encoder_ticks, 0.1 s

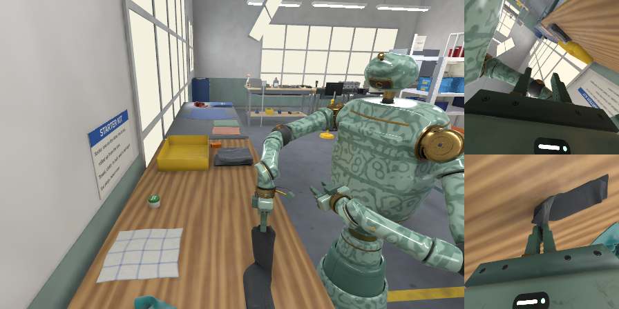R joints 82 1 -91 58 107 -87 -72, 545 34 959, 6 14 -99, 43 89 15, 7. L joints 24 40 -47 122 128 -53 148, 298 -3 1063, -15 -99 -9, 92 -10 -38, 40. Torso joints 397. Base. Camera 911 684 1518, -33 -87 -36, -94 34 2
2982,2061,1009,2703,3266,1054,1229,7,2320,2509,1517,3432,3505,1445,3727,40,397,0,0,2048

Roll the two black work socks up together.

2982,2061,1009,2704,3266,1054,1230,8,2199,2401,1602,3370,3625,1651,3802,40,396,0,0,2048
